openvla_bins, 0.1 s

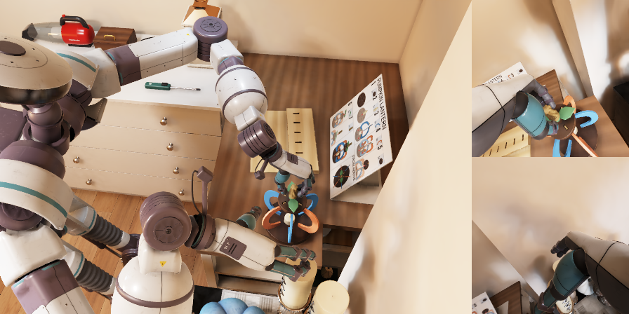R 91 158 797, 56 0 83, 67 58 -46, 119, tips 21 -14 152, 30 130 154, 6 130 155. L 178 103 1236, 2 64 77, -100 4 -1, 29, tips 21 -33 153, 34 -83 155, 9 -83 154. Base. Camera 1253, -3 -62 -79

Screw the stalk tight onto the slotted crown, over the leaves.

128 128 128 128 128 128 255 128 128 128 128 128 128 128 128 128 128 128 128 127 104 99 53 128 126 128 128 127 128 128 130 128 128 128 128
